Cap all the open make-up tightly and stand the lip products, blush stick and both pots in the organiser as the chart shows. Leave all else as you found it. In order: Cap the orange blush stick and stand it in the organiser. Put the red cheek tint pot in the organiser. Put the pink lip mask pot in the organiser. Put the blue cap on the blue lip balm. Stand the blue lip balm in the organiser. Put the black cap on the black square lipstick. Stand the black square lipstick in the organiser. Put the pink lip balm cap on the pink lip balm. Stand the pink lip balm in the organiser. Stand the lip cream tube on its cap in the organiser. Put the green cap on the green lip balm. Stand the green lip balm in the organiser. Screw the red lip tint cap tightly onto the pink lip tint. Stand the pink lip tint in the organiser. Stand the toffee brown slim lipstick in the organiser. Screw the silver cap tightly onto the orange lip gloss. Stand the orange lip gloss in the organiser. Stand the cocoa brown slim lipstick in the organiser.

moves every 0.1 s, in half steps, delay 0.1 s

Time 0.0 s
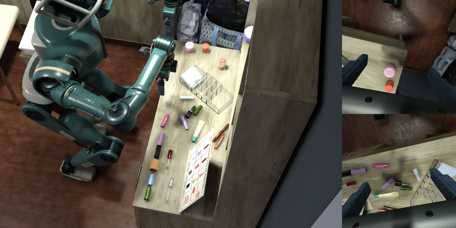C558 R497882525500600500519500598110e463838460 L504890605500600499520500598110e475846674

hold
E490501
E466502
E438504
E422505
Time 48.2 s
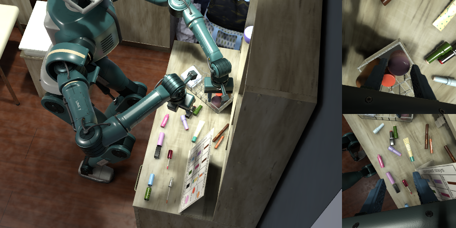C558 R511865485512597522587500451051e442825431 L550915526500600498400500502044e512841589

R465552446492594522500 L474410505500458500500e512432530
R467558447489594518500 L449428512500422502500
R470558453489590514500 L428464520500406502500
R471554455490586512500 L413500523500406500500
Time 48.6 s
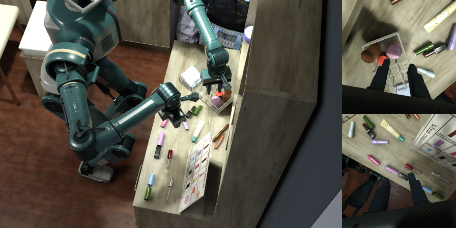C558 R505875475509599510543506410034e437827430 L544899527500600498404500472033e514830595

R471554455489586508500 L409528524502404500500e502466530
R471556455487588507500e479510496 L413550523502400502500e499476516
R470558453484592503500 L424572519500396502500
R472560452484594501500 L442590515500394500500
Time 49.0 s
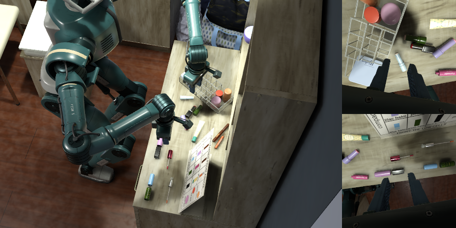C558 R498888464503600496471497404034e431831428 L524905532501600500454500411033e515824602

R470562453483596497500 L463574511500422500500
R470562451482596493500 L482534503500464502500
R470560453480594490500 L496506501
R470560453479594486500
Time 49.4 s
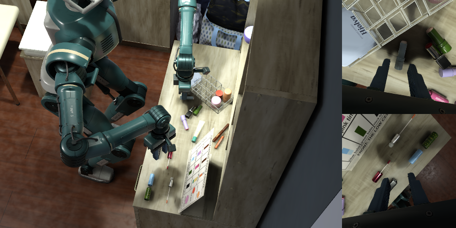C558 R491902453498598482415489448034e428835427 L517917534500600500499500400033e515827600

R474558458479586484500e498510498
R477554464480576483500e502508502
R485540474485558487500
R489526484490540492500
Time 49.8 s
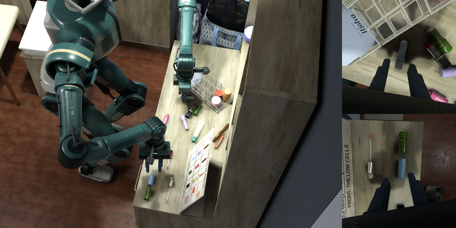C558 R487912446495595470400495501034e427836427 L517917534500600500498500400033e515827600

R495514493495520495500
R497504496497508496500
hold
R500500500
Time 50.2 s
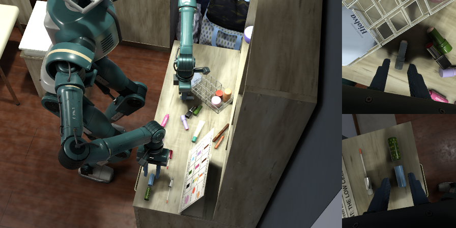C558 R485916443493594467402501521034e427837427 L517917534500600500498500400033e515828600

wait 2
R500500502
R501502504500500502500 L500506498500496498500
R499508506 L497514496500494498500
R499518506 L497520496
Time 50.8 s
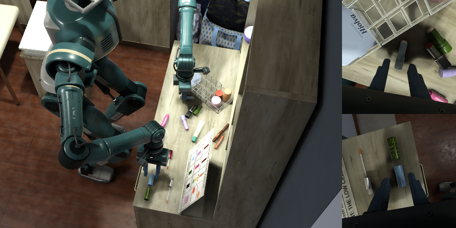C558 R485917444493594467402500521034e428838428 L517918534501600500500500400033e515828600

R498524502 L500522498
R500528500 L500526500
R500526500 L500524500
R500516500 L500514500
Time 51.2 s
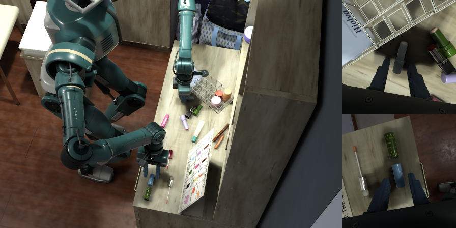C558 R485922444492594467402500521034e430839428 L517923534501600500501500400033e515831598

hold
hold
hold
R500502500
R500506500
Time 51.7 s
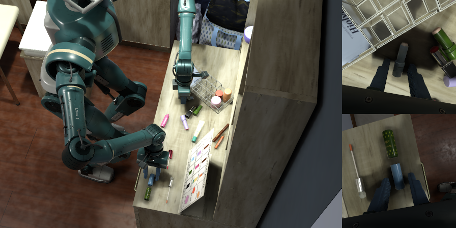C558 R485923444493594467402500521034e430839428 L517924533501600500501500400033e515832598

hold
hold
hold
R502502500
R502504500
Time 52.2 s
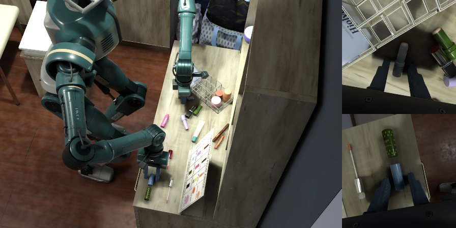C558 R485924444493594467402500521034e431840428 L517924533501600500501500400033e515832598

R500504500
hold
hold
R500504500
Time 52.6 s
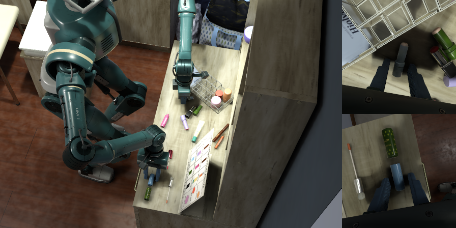C558 R485925444493594467402500521034e431840428 L517924533501600500501500400033e515832598

R500506500
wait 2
R500502500
R500498500500500500467 L500502500500500500467
hold
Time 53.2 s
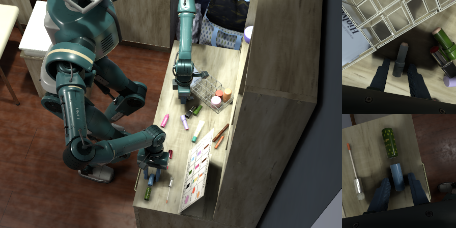C558 R485925444492594467402499521033e431840428 L517924534501600500501500400033e515832598

L500500500
hold
hold
hold
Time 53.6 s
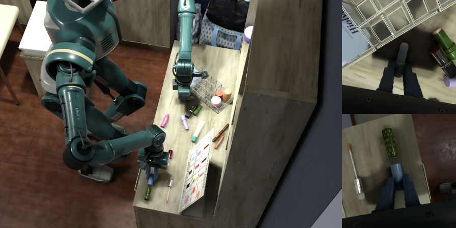C558 R485925444493594467402500521016e431840428 L517924534501600500501500400016e515832598

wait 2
R503470507501486504500 L500472500493508503500
R510440518503468506500 L498450498485520505500
R517438535504440511500e500480498 L494454499471536506500
R526454550505416515500e516480501 L489474498461552508500
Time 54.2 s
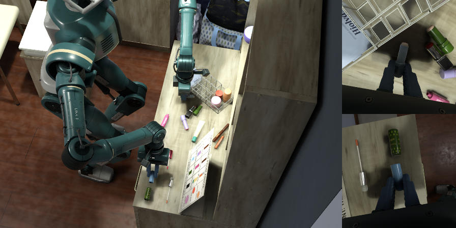C558 R486917447496594467400497504016e430837428 L516918533498600492490492401016e517829607

R532464559503406518500 L488482500454558505500
R532466561501404518500 L486484501449556500500
R533468563499402516500 L486482501448556494500
R533470563497402515500 L488482502447554490500
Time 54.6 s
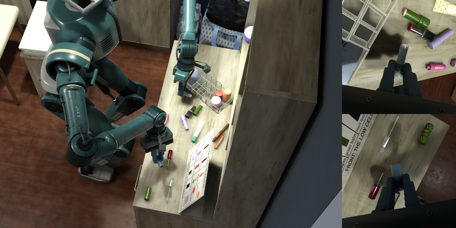C558 R493909460506595469423485438016e437835429 L514913533487591460452459422016e517837627

R531470563494404513500e536480509 L488480502444550486500
R533470563492404514500e541474512 L487480505444548482500
R533470563488402512500 L487478505442544477500
R533472563486402511500 L488476502442540475500
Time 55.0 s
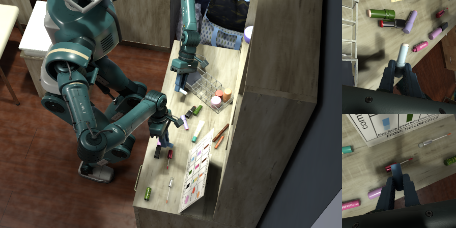C558 R500902473517595473485475404016e446830432 L511909534477571433425444466016e511851644

R531470565484404511500 L497470494448532475500
R531472565482404510500e548474525 L504470487459524479500
R533472565479404508500e546470528 L504480487477514488500
R533472563477406507500e545470530
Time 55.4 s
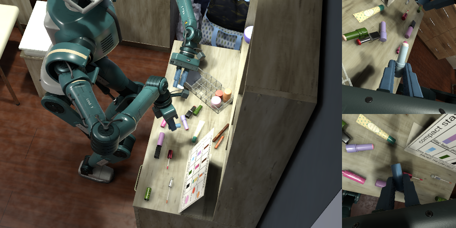C558 R507896487528593477553465423016e456825438 L511902533472550418412452501016e505862649

R531472563473406507500e545470534
R531472565471406506500e543470534
R531472567468406504500e542468539
R531474565466408503500e541468543
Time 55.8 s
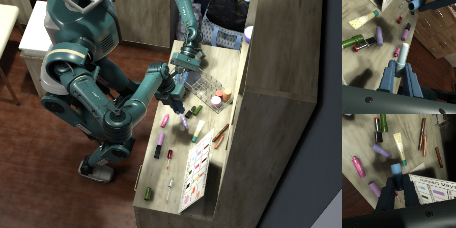C558 R513891500537591481588459475016e464820443 L511902532471549418412452503016e505863649

R531474565464410503500e539468545
R527478566464412501500e536468548
R518490560469430500500
R507502548477452498500
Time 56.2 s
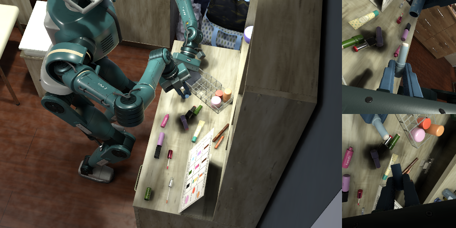C558 R519885516548587487578465552016e474812456 L511902532471549418412452503016e505863648

R502506532486470501500
R499504518492482500500
R500502508496492501500
hold
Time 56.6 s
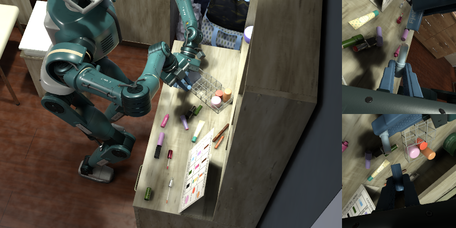C558 R520886522551585488565471570016e477811460 L511902532471549418412452503016e505863649

R500500500500500500500
hold
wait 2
R500508498502500500500 L502498498
R497514494504500501500 L503496495
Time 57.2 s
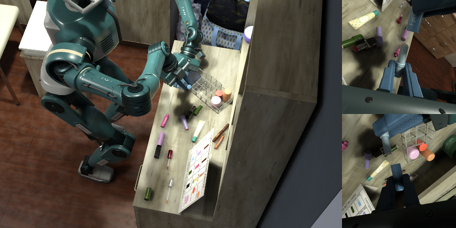C558 R520886522551586488565471570016e477812460 L511902532471549418412452502016e506863648

R495516493504502501500 L503494493
R497512494 L503494493
R498508498502500500500
R498506498 L500498500
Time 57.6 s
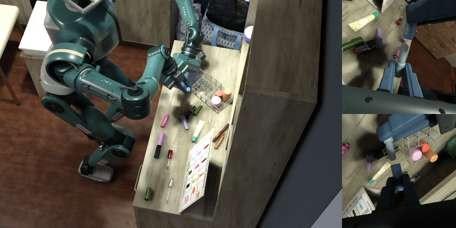C558 R519889521550586490566470569016e476814458 L512901531471549418412452502016e506862647

hold
hold
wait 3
L502500500
R500500502 L502498498
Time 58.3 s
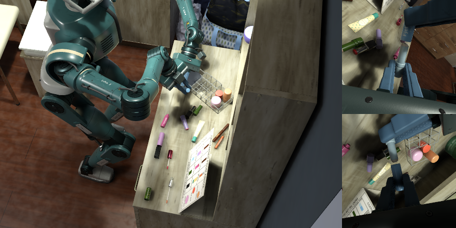C558 R519889520550586491565470569016e476814458 L512901531471549418412452503016e506862647

R499502504
R497504505 L501496496
R497506505 L503496495
L503494495
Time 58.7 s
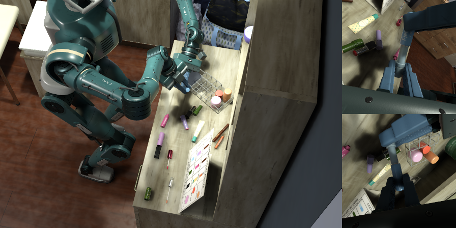C558 R519890521550586491565470569016e477814458 L512900530471549418412452502016e507862647

R498502502
hold
hold
hold
R497506507 L503494493
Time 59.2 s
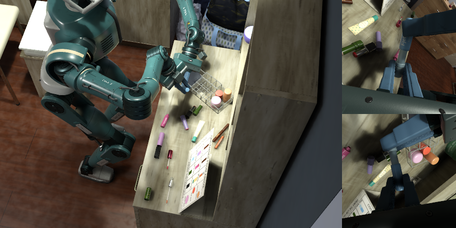C558 R518890522550586491565470569016e477815459 L512899530471549418412452503016e507862646

R494512511 L506488489
R494512511 L508488488
R495510507 L507492493
R497508507 L505494493
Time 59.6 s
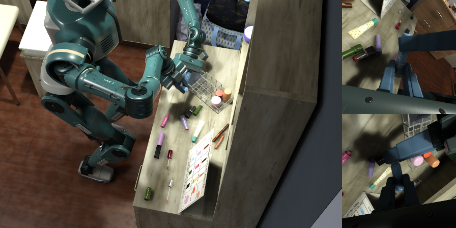C558 R518892523551586490566469569016e479816461 L513898528471550418412452503016e508861645

R493510507 L504490491
R494508509 L504488491
hold
R497504505 L501492496
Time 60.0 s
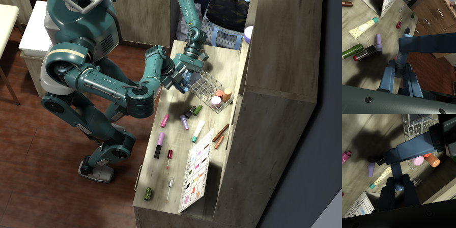C558 R518893523551585489566470569016e480816461 L514898528470550419412452503016e508860644

R498500502 L500496498
R498500500
hold
hold
R500500500500500500516
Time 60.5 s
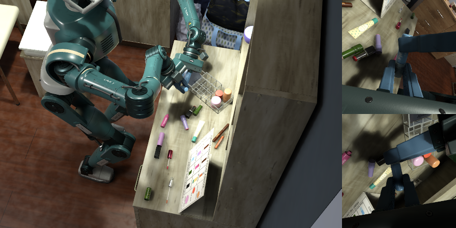C558 R517893523550586490565470569016e479816460 L513898528471550418412452502016e508861645

hold
R500500500
hold
R500500500508498509500
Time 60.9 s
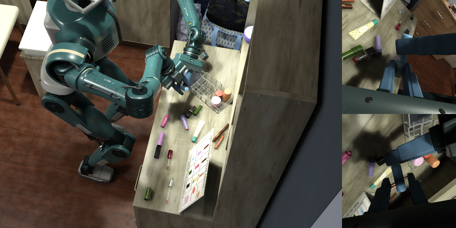C558 R517893523550586490565470569032e479816461 L514897528471549418412452503016e508861645

R500498500518492521500
R500498498528488529500
R498496500531486533500
R500498500531486533500
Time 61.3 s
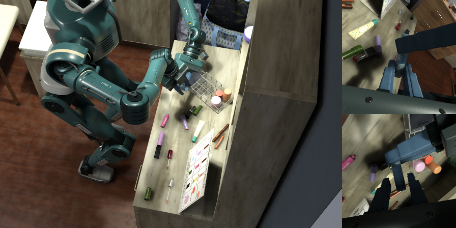C558 R517892523536593506566470569032e473818452 L513897528471549418412452503016e508861645

R500498500530486531500
R500498498532486530500
R500496500532486530500
R500498500530484531500
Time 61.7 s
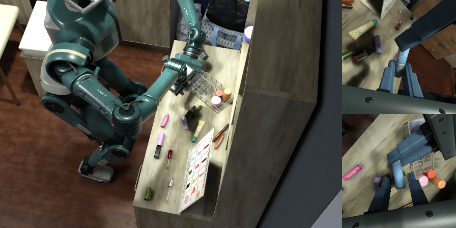C558 R517892523512594531566470569032e468825446 L513897528471549418412452503016e508861645

R500500500531484533500
R500500500531486533500
R498500500531486533500e517534513
R498500500528484531500
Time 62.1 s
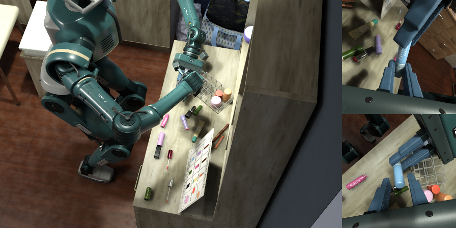C558 R517891523485585551566470569032e470833447 L513897528471549418412452502016e508861645

R498500500528484531500
R500500500523490524500
R500500500512496512500
R498500502503498504468
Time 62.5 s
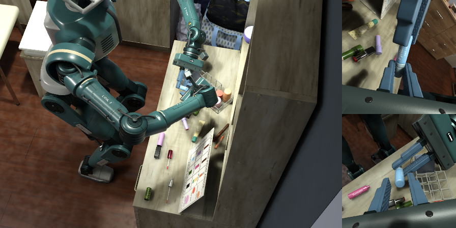C558 R517891523465570563565470569032e473839450 L514897528471549418412452502016e508861645

R500500502500500500500
hold
hold
hold
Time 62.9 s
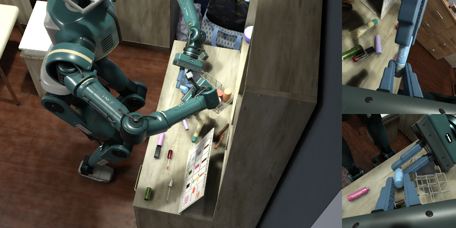C558 R517891524464568564565470569016e474840450 L513897528471549418412452503016e508861645

R500500498
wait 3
L500500502
R502498498 L500502502
hold
hold
L498502502500500500520
hold
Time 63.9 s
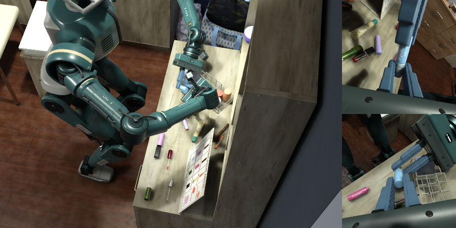C558 R517891523464568564566470569016e474840450 L513897528471549418412452503016e508861645

hold
hold
hold
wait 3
L509480535
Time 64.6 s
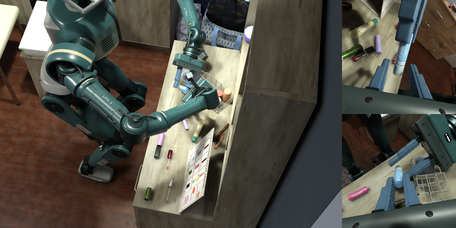C558 R517891523464568564566470569016e473840450 L513898528471549418412452503036e508861645

R503500506496500499500 L512458573
R515494526476504492500 L490448598
R527492546454508482500 L459452604
R535498556442510477500 L437464604
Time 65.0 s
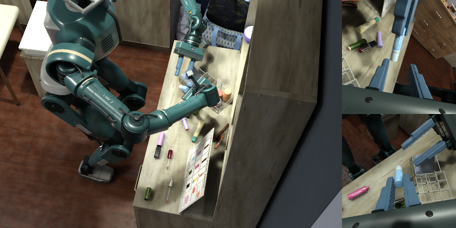C558 R520890527468577556566476571016e478834455 L512889544471549418412453502036e500855662

R538508558442512475500 L429476595
R540516558444512472500 L450488559
R537520556448512471500e543438608
R528530539459510477500e532462592 L498500500
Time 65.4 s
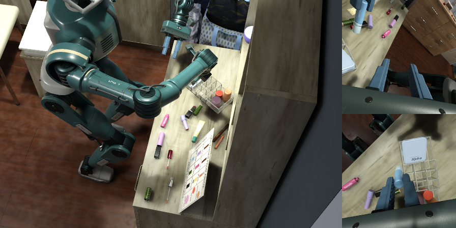C558 R527893539488597519569494572016e488820475 L501885560472549418412453502036e489851675

R519538523475508485500e520490561 L500502500500500502500
R508532511486504492500
R505520507491502496500
hold
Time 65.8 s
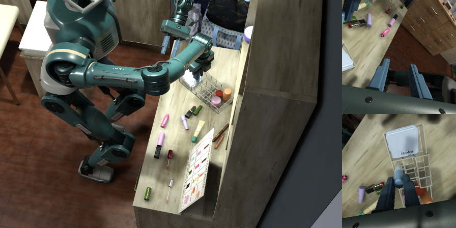C558 R531899544499600501572500569016e492819485 L501885560471549418412452502036e489851675

hold
hold
hold
hold
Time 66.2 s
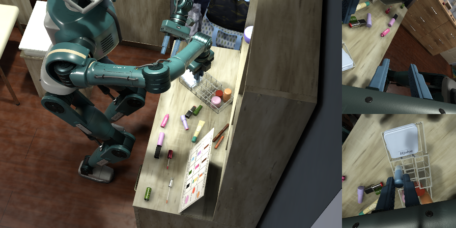C558 R531900544499600500572500569016e492819486 L501885560471549418412452502036e489851675

R494504499502500500500
R490508500504500499500
hold
R498504500
R500506500
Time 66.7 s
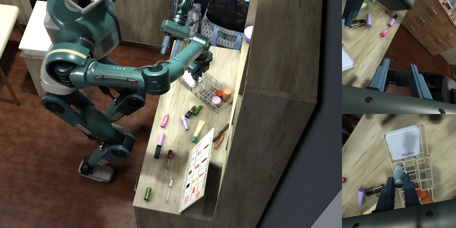C558 R530901544500600502572499569016e491819484 L501885560471549418412452502036e489851675

R500512500
R500516500
R500514500
R500508500
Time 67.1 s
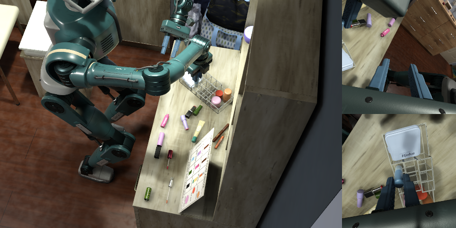C558 R530904544499600502572499569016e492821484 L501885560471549418412452502036e489851675

hold
hold
hold
R500520500
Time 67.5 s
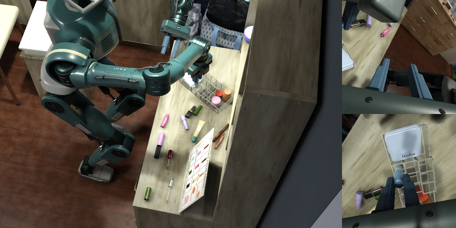C558 R530904544499600502572499569016e492821484 L501885560471549418412452502036e489851675

R500538500
R500536500
R500522500
hold
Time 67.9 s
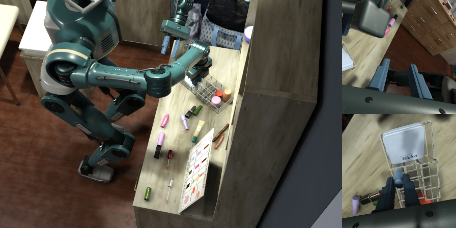C558 R530911544499600502572499569016e493825485 L501885560471549418412452502036e489851675

hold
hold
R500504500
R500506500
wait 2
R500506500500500500513
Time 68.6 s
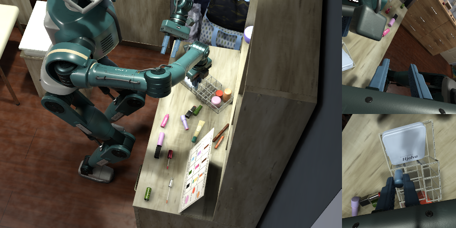C558 R530911544500600502572499569016e493825485 L501885560471549418412452502036e489851675

hold
hold
hold
hold
hold
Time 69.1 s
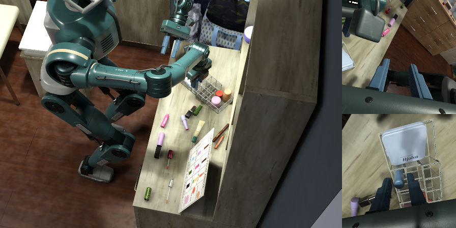C558 R530912544500600502572499569029e493826485 L501885560471549418412452502036e489851675

R500462500
R499426496500504500500
R493420487500524500500
R485440474500550502507
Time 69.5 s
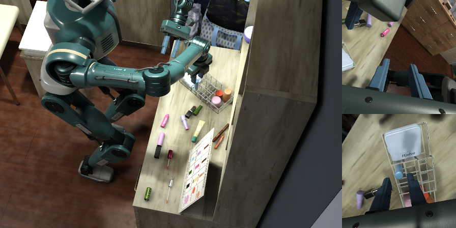C558 R529900543500600502577499564029e491819483 L501885560471549418412452502036e489851675

R477466456500576502500e477458464
R468488441498594502500e471460457
R465502433498602502500e469466453
R465508434500604502500e469474453 L503500495505498503500
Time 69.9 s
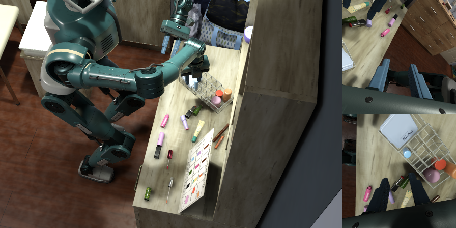C558 R524896533500600501599500514036e487812476 L501885560471549418412452502036e489851675

R465512435500602502500e467476455 L512508475522484518500
R465514437500600502500e468478459 L520516453539468535500e563468447
R465514435500602502500e466498450 L523524442549458543500e575458426
R465514434500604502500e463524434 L525530442553452543500e573458415
